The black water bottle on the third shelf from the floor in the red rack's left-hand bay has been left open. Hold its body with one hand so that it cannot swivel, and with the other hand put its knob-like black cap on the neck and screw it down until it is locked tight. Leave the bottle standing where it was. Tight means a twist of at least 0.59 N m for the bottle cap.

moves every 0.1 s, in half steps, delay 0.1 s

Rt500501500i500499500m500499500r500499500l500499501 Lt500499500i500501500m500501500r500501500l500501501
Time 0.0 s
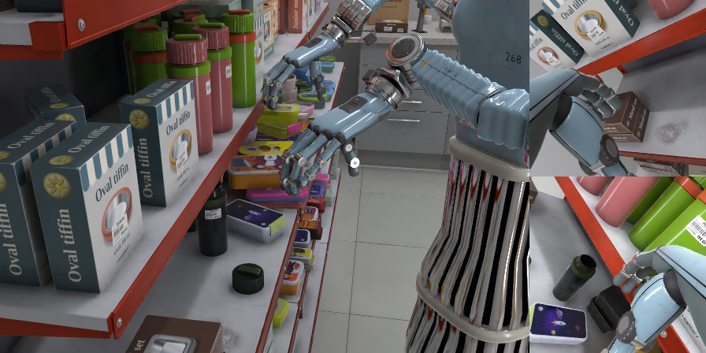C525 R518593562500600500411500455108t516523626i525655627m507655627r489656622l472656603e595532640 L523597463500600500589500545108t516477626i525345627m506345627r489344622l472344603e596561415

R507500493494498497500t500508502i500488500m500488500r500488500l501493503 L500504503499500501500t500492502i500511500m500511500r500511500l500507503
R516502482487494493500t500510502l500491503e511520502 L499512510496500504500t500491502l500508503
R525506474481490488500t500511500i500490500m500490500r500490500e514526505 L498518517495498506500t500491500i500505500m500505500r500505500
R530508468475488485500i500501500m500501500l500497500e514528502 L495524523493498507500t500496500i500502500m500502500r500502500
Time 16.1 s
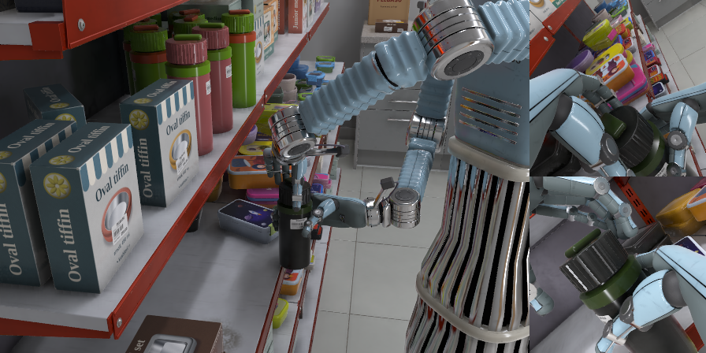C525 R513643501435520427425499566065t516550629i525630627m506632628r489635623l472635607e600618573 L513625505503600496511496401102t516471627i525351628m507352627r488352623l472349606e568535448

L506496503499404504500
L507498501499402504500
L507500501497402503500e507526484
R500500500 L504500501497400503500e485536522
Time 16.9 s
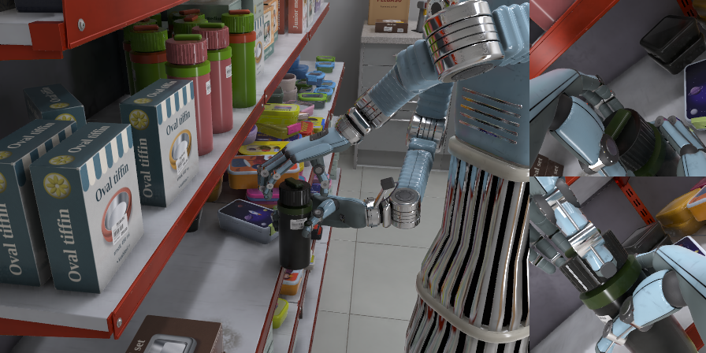C525 R513643501435520427425499566065t516550629i525630627m506632628r489635623l472635607e600618573 L514625506502600497600499505097t516469628i525355627m507356627r488355623l472353607e568539447

L502500504497448503500t500491500i500512500m500512500r500512500l500511500
L501500501499476501500t500491499i500512500m500512500l500511500
L501500501500496500500t501491499i500512500m500512500r500512500l500511500
L500500500500504500500t500494500i500511500m500510500r500510500l500510499
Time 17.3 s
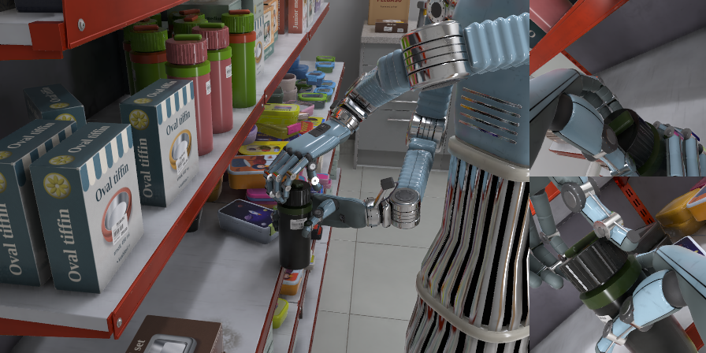C525 R513643501435520427425499566065t516550629i525630627m506632628r489635623l472635607e600618573 L514625507502600497589500546078t516460628i525366627m507367627r488366623l472364607e565546460

L499500501500514500500t500499500i500501500m500501500r500506500l500505499
L500500500500538497500t500490501i500506501m500503500r500502500e506474462
Ri499481500l502497501 L500500497500562497500t500481501i499512500m500505499l500499500
L500500494503584497500t501476501i499517500m500508500e528454409
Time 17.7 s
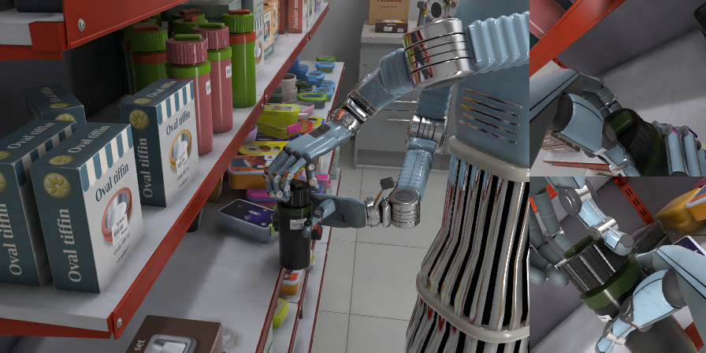C525 R513644501435520427425499566065t516550629i525630627m506632628r489635623l472635607e600618573 L514625507502600496595499533072t516458628i525369627m507370627r489375623l472372606e566543456

L498500496504600496500m500509499e537446405
L498498496504606496500t501479499i499519499m500511499r500502500l500502500
R503496500501500501500 L500498497504604496500t501481499i499520499m500512499
R503496500 L497498497504602498500
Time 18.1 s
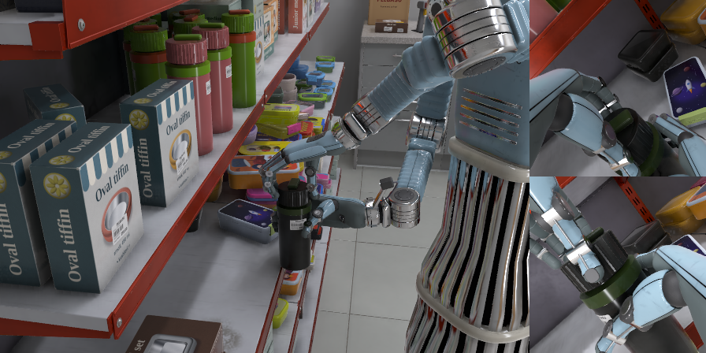C525 R513644501436520426425500566064t516550629i524630628m506632628r488635623l472635607e600619573 L514625506502600496593496463065t516451629i525369628m507369627r489374623l472372606e572533438

L497498497504594498500
L497500497503576497500
L497500497501554499500e485516525
L499500499501538499500
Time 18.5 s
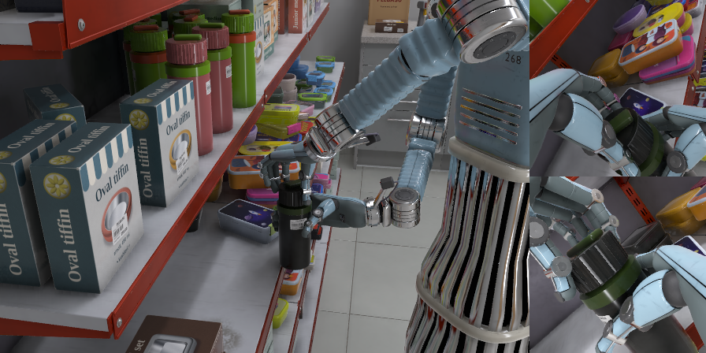C525 R513643501435520426425499566064t516550629i524630628m506632628r489635623l472635607e600619574 L514625506502600496548496412066t516451629i525369628m507369627r489376623l472373606e572528440

L501500499501526499500
L500500500500522500500
L499500501500524500500
L499500501501524499500
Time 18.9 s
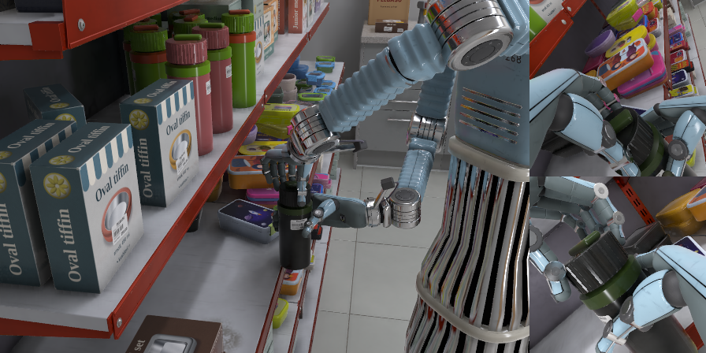C525 R513643501435521427425499566064t516550629i525630628m506632628r489635623l472635607e600618573 L514625505502600496526496403066t516451629i525369628m507369627r489376623l472373606e570532443

L500500500501524499500
L500500500500524500500
L500500500500524500500
R500498500499494501500 L501500501501526499500
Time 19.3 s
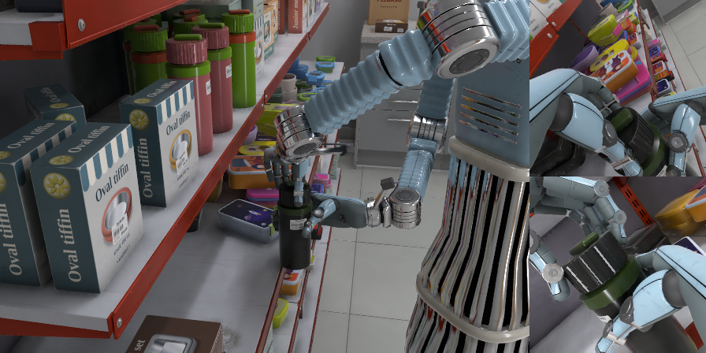C525 R513643501434521427426499567065t516550629i524630628m506632628r489635623l472635607e601618573 L513625505502600496509496400065t519451629i524369628m506370628r489376623l472373606e568536448

L503500500501528499500
L503500500501526499500t494482499
L503500500500524497500
L504500501500518497500
